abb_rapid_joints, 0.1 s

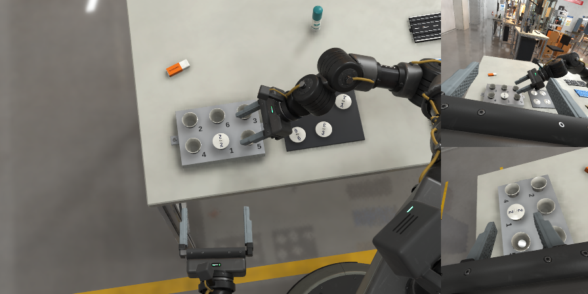R joints 17 43 -17 119 -59 -31 -111, 528 -243 107, 61 48 -63, 62 -79 0, 60. L joints 38 34 -43 142 -32 -37 -110, 441 15 335, 52 -85 -7, -86 -51 -4, 110. Torso joints 816. Camera 208 252 1642, 21 -26 -94, -87 -49 -6
T_ROB_R: MoveAbsJ [17.1,43.4,-17.0,118.7,-58.6,-31.2,-111.2], vmax, fine, tool0;
T_ROB_R: g_MoveTo 60.4;
T_ROB_L: MoveAbsJ [37.6,34.4,-42.9,142.3,-31.5,-36.6,-110.0], vmax, fine, tool0;
T_ROB_L: g_MoveTo 110.0;
Set_torso [816.3];

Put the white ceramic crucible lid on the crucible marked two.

T_ROB_R: MoveAbsJ [17.2,43.4,-17.0,118.7,-58.6,-31.2,-111.1], vmax, fine, tool0;
T_ROB_L: MoveAbsJ [37.6,34.4,-42.9,142.2,-31.5,-36.6,-110.0], vmax, fine, tool0;
